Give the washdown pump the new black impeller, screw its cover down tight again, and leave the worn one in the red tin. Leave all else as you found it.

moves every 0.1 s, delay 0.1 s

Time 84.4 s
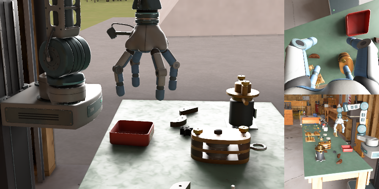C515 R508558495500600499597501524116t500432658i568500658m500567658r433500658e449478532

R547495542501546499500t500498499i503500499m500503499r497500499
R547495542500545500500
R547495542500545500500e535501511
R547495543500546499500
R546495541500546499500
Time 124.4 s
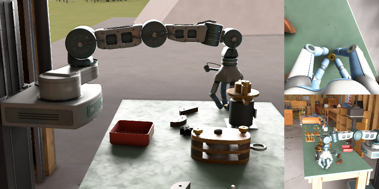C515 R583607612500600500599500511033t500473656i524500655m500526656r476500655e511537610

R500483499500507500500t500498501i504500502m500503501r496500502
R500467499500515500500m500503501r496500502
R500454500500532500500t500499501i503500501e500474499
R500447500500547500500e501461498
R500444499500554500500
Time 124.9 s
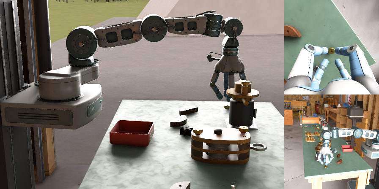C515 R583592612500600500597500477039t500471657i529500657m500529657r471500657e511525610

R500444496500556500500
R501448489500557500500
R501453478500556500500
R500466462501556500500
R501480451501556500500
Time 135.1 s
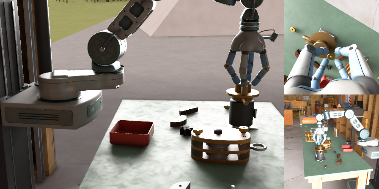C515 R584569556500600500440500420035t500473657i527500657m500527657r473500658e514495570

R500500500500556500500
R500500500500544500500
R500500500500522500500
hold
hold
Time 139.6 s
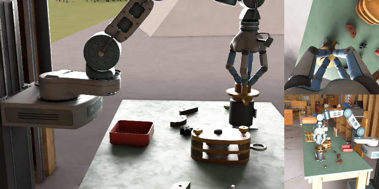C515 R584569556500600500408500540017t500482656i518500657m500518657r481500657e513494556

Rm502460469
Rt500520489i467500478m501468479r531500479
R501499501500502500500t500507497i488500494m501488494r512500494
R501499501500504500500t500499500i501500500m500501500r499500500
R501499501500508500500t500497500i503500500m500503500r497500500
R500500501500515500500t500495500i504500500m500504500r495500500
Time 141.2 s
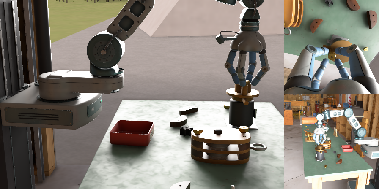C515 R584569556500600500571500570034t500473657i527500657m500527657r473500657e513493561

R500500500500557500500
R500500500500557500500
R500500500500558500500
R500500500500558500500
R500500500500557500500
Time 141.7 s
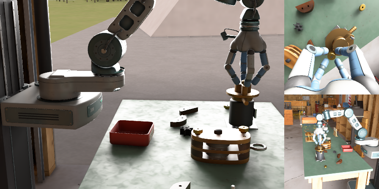C515 R584569556500600500596500471034t500473657i527500657m500527657r473500657e513493564

R500500500500557500500
R500500500500558500500
R500500499500558500500
R500499500499558500500
R500499500499557500500
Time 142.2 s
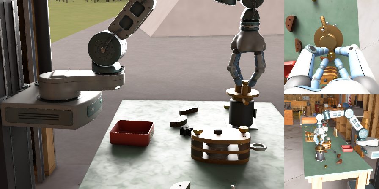C515 R584569556500600500521500402034t500473657i527500657m500527657r473500657e514494568

R500500500500557500500
R500500500500558500500
R500500500500558500500
R500500500499557499500
R500500500499557499500
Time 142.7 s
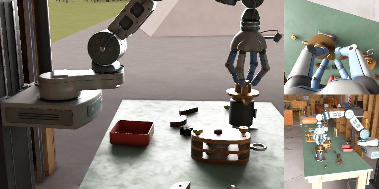C515 R584569556500600500425500434034t500473657i527500657m500527657r473500657e514495570

R500500500500554500500
R500500500500534500500
R500500500500513500500
hold
hold
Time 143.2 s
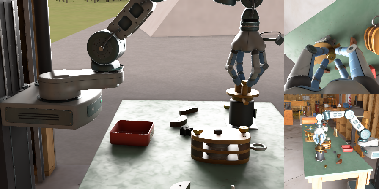C515 R584569556500600500402500480034t500473657i527500657m500527657r473500657e514496571

Rt500505500i495500500m500494500r505500500
Ri490500500m500490500r510500500
Rt500505500i493500500m500495500r504500500
Rt500505500i495500500m500495500r504500500
Rt500501500i499500500m500498500r501500500
Rt500507496i487500494m500486494r513500494
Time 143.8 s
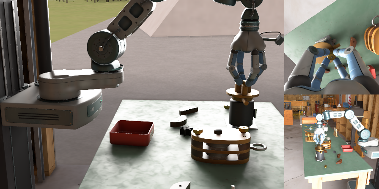C515 R584569556500600500402500480022t500480658i520500658m500521658r479500658e514496571

Rt500516490i473500484m500472483r527500484
Rt500523486i464500475m500463474r536500475
R500499500500496500500t500523486i463500473m500461472r538500473
R500499500500476500500t500525483i459500468m500458467r541500468
R500499500500454500500t500526483i458500467m500457466r542500467
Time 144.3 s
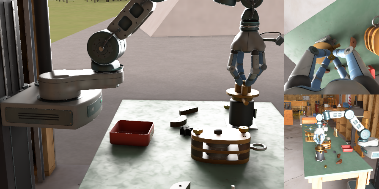C515 R584569556500600500404499473017t500482656i518500657m500518657r482500656e514496571

R500499499500443500500i458500466m500457465
R500499499501441500500t500527482i457500464m500456463r543500465
R500499499501441500500e499499497
R500499499501441500500r543500464
R500499499500441500500
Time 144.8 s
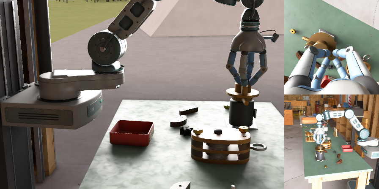C515 R584569556499600500474500403017t500482655i518500656m500518657r482500656e514495569

R500499499500441500500
R500499499501442500500
R500499499501442500500i457500463m500455462r544500463
R500499499501441500500
R501499499500441500500
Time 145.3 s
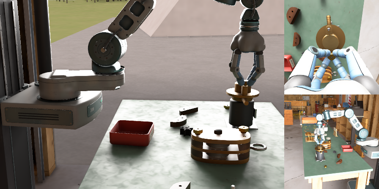C515 R584569556500600500573500432017t500482655i518500656m500518657r482500656e513493566

R501499499500441500500
R501499499500441500500
R501499499500441500500
R501499499500441500500
R501499499500441501500
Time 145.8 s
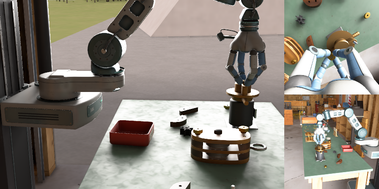C515 R584569556500600500594500533017t500482655i518500656m500518657r482500656e513492563

R501499499500441501500
R501499499500442500500
R501499499500442500500
R501499500500441500500
R501499500500441500500
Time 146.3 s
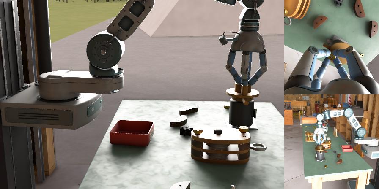C515 R584569556500600500515500599017t500482655i518500656m500518657r482500656e513493559

R501499500500441500500
R501499500500441500500
R501499500500441500500
R501499500500445500500
R500499500500465499500
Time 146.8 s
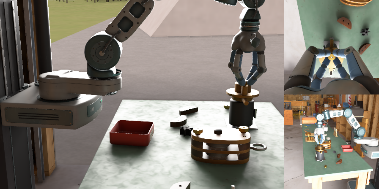C515 R584569556499600500419499559017t500483655i518500656m500518657r482500656e513494556

R500499500500487499500
hold
hold
R500499500500501500500t500520488i465500474m500463473r536500474
R500499500500503500500t500507496i487500493m500486493r513500493
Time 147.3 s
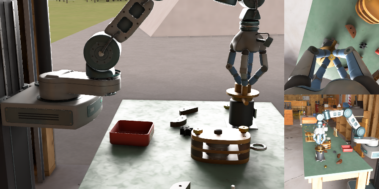C515 R584569556500600500409500541017t500482655i518500656m500518657r482500656e512494555

R500499500500508500500t500499500i501500500m500501500r499500500
R500499500500514500500t500497500i503500500m500503500r497500500
R500500500500531500500t500496500i504500500m500505500r495500500
R500500500500548500500
R500500500499555500500
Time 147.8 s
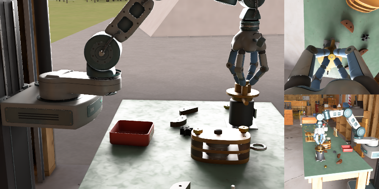C515 R584569556500600500436500577027t500478656i522500657m500523657r477500657e513494556

R500500500499556500500
R500500500500557500500t500499501i503500500m500502500r498500500
R500500500500557500500t500497501m500502500
R500500500500557500500t500497501i503500500m500502500
R500500500500557500500r498500501
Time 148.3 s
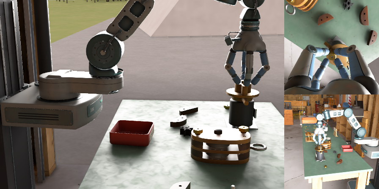C515 R584569556500600500535500594032t500475657i525500657m500526657r474500657e513493560

R500500500500557500500t500498501m500501500
R500500500500557500500i501500501
R500500500500557500500
R500500500500557500500
R500500499500557500500
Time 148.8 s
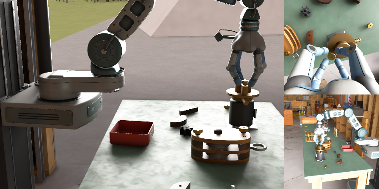C515 R584569556500600500599500516035t500473658i527500658m500527657r473500658e513493563

R500499500500556500500
R500499500500556500500
R500500500500557500500
R500501500500557500500
R500500500500557500500
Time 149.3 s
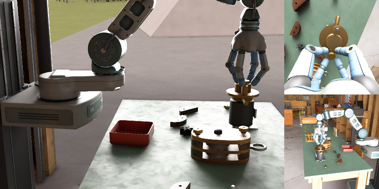C515 R584569556500600500563500422035t500473658i527500658m500527657r473500658e513493566

R500500500500557500500
R500500500500553500500
R500499500500533500500
R499499500500512500500
hold
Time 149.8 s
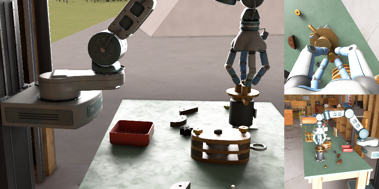C515 R584569556500600500496500400035t500473658i527500658m500527657r473500658e514494568

hold
Rt500505500i494500500m500495500r505500500
hold
Rt500505500i494500500m500495500r506500500
Rt500505500i494500500m500495500r506500500
Rt500505500m500495500r506500500
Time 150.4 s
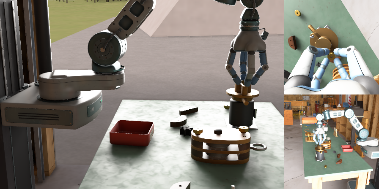C515 R584569556500600500496500400025t500478658i521500658m500522657r478500658e513494568

Rt500506497i490500495m500491496r510500495
Rt500519489i471500482m500473483r528500482
Rt500527482i459500469m500461471r540500470
R500500500499496500500t500524485i464500474m500466476r536500475
R500499500499476500500t500524485i462500472m500464474r537500473
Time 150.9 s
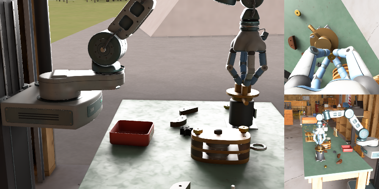C515 R584569556500600500497500400018t500481656i518500657m500518656r481500657e514494568

R500499500500454500500t500526483i460500469m500462471r540500470
R500499499501443500500t500527482i459500467m500460469r541500468
R500499499500441500500i458500467r541500467e500499497
R500499499500441500500m500460468
R500499499500441500500i458500466r542500467
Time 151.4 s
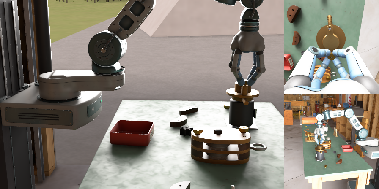C515 R584569556500600499575500434017t500482656i518500657m500518656r481500657e513493566

R500499499500441501500
R501499500500441501500
R501499500500441500500
R500499499500440500500
R500499499500440500500t500528482i457500465m500459467r542500466
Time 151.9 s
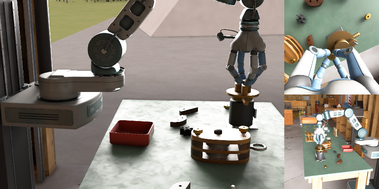C515 R584569556500600500593500536017t500482656i518500657m500518656r482500657e513492563

R501499499500441501500
R501499499500441500500
R501499500500441500500
R501499500500441500500
R501499499500441500500
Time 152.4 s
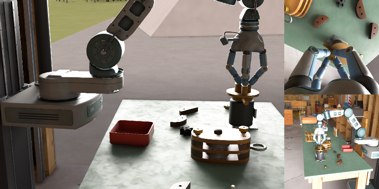C515 R584569556500600500510500599017t500482656i518500657m500518656r482500657e513493559

R501499499500441500500
R501499500500441500500
R501499500500440500500
R501499500500444500500
R501499500500465500500
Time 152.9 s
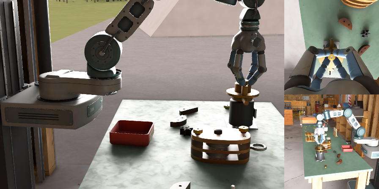C515 R584569556499600500416500555017t500482656i518500657m500518656r482500657e513494556

R500499500500487499500
hold
hold
R501499500500502500500t500521487i466500476m500467477r534500476
R501499500500503500500t500507497i487500494m500488494r513500494
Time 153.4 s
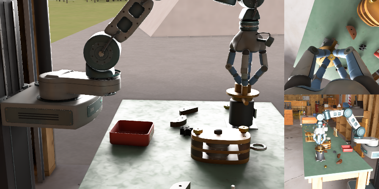C515 R584569556500600500407500536017t500482656i518500657m500518656r482500657e512494556

R501499500500507500500t500499500i501500500m500501500r499500500
R501499500500514500500t500497500i503500500m500503500r497500500
R500500500500531500500t500495500i504500500m500504500r495500500
R500500500500547500500t500494500i506500499m500505499r494500499
R500500501500554500500t500495501i506500500m500505500r494500500
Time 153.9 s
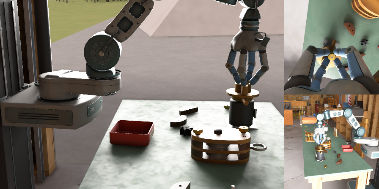C515 R584569556500600500425500566027t500477656i522500658m500523657r477500657e513494557

R500500501500555500500i504500500r497500500
R500500500500555500500m500502501
R500500500500556500500
R500500499500556500500
R500500499500555500500
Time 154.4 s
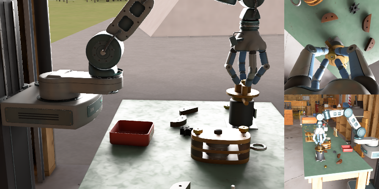C515 R584569556500600500517500599035t500473657i527500657m500527657r473500657e513493560

R500500500500555500500
R500500500500555500500
R500500500500555500500
R500500500500555500500
R500500500500556500500
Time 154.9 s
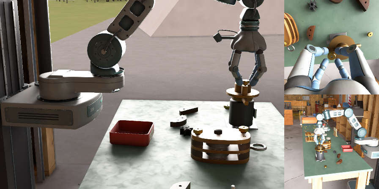C515 R584569556500600500593500537035t500473657i527500657m500527657r473500657e513493563

R500500500500556500500
R499500500500555500500
R499500500500555500500
R500500500500555500500
R501500500500555500500
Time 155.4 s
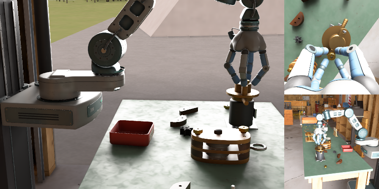C515 R584569556500600500580500440035t500473657i527500657m500527657r473500657e513493566

R500500500500555500500
R500499500500552500500
R500499500500533500500
hold
hold
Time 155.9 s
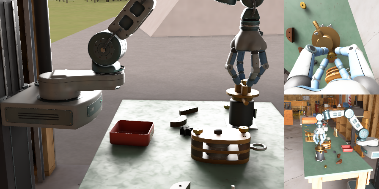C515 R584569556500600500512500401035t500473657i527500657m500527657r473500657e514494568

hold
Rt500505500i494500500m500494500r505500500
Rt500503499i495500498m500495498r504500499
Rt500514493i478500489m500478489r521500490
Rt500504500i496500500m500496500r504500500
Rt500499501i501500501m500500501r501500500
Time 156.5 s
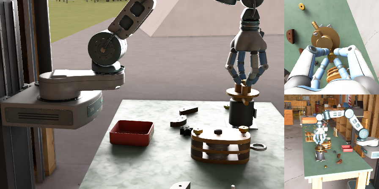C515 R584569556500600500513500401021t500480655i519500655m500520655r479500655e514494568

Rt500512494i481500490m500481490r521500489
Rt500525483i462500472m500462471r539500471
Rt500531478i456500462m500455461r545500461
R499499500500497500500t500529480m500457463r545500462
R499499500500478500500i458500464
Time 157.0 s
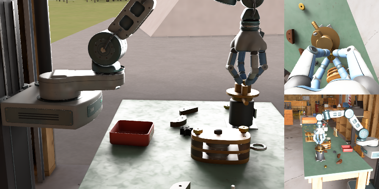C515 R584569556500600500513500401018t500481654i518500655m500519655r480500656e514494568

R499499500500457500500
R499499499500446500500
R499499499500444500500
R499499499501444500500
R500499499501444500500e499499496
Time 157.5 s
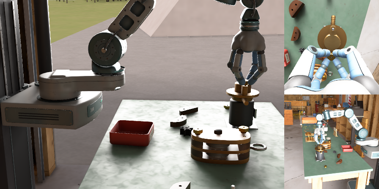C515 R584569556500600499582500442018t500481654i517500655m500518655r480500655e513493565

R500499499500444500500
R500499499500444500500
R500499499500444500500
R500499499500445500500
R501499499500445500500
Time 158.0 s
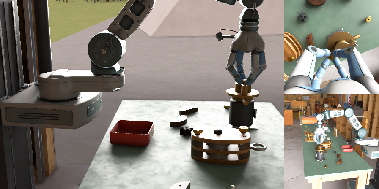C515 R584569556500600500591500541017t500481654i517500655m500518655r481500655e513492563

R501499499500444500500
R501499499500444500500
R501499499500444500500
R501499499500444500500
R501498499500445500500t500527482
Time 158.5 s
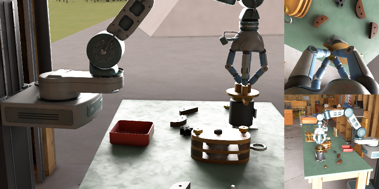C515 R584569556500600500512500599017t500482654i518500655m500518655r481500655e512493559

R501498499500445500500
R501497500500444500500
R501497500500444500500
R501496500500448500500
R501496501500467499500
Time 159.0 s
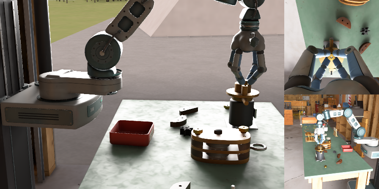C515 R584569556499600500422500562017t500482654i517500655m500518655r481500655e513494556

hold
R500500501500498500500
hold
hold
R500489501t500525484i460500467m499460467r542500465
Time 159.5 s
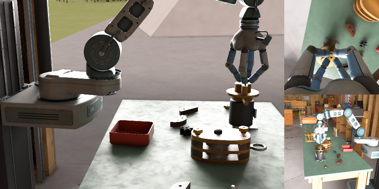C515 R584568556500600500411500545017t500482654i517500655m500518655r481500655e512494556

R499479504500501500500t500520488i466500475m499465475r536500473
R494479521500507500500t500515492i473500482m499472482r529500480
R488487541500513500500t500510495i480500488m499479488r522500486
R483494555500517500500t500507498i485500492m499484492r518500490
R481497559500520500500t500505498i487500493m499487493r515500492
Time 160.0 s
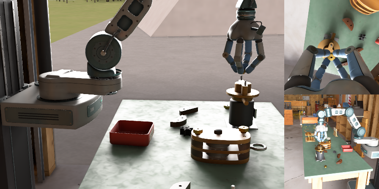C515 R581560568500600500417500557019t500481655i518500655m500519655r480500655e508490563

R481499559500521500500t500505498i489500494m499489494r513500493
R482500559500521500500t500504498i490500495m499490495r512500494
R482500560500521501500i491500496m499491496r511500495
R482501560500521501500t500503499m499491496r510500495
R482506559500521500500i492500496m499492496
